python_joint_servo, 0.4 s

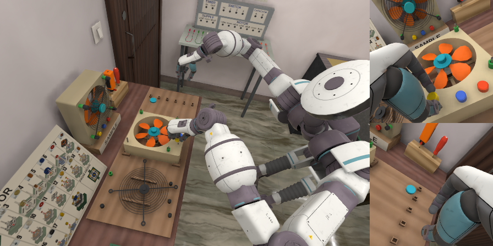R joints 152 88 -94 123 73 -87 53, 620 -490 1016, -1 -1 -100, 94 -35 0, 13, tips 22 34 153, 23 82 154, 9 54 93. L joints 131 30 -81 112 67 -75 67, 718 -96 966, -3 -13 -99, -94 35 -2, 7, tips 22 -39 153, 24 -75 154, 9 -56 79. Torso joints 267. Base. Camera 860 443 1697, -20 -64 -74, -98 17 11
right.servo_j([2.662, 1.537, -1.634, 2.140, 1.266, -1.514, 0.924])
right.gripper.move(0.013)
right.move_thumb(0.022, 0.034, 0.153)
right.move_index(0.023, 0.082, 0.154)
right.move_middle(0.009, 0.054, 0.093)
left.servo_j([2.284, 0.525, -1.420, 1.951, 1.162, -1.307, 1.165])
left.gripper.move(0.007)
left.move_thumb(0.022, -0.039, 0.153)
left.move_index(0.024, -0.075, 0.154)
left.move_middle(0.009, -0.056, 0.079)
torso.move(0.267)
base.move(0.000, 0.000, 0.000)

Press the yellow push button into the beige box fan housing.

right.servo_j([2.662, 1.537, -1.634, 2.141, 1.265, -1.515, 0.924])
right.move_index(0.023, 0.081, 0.154)
left.servo_j([2.278, 0.530, -1.441, 1.971, 1.152, -1.297, 1.186])
left.gripper.move(0.000)
left.move_thumb(0.022, -0.049, 0.150)
left.move_index(0.026, -0.065, 0.151)
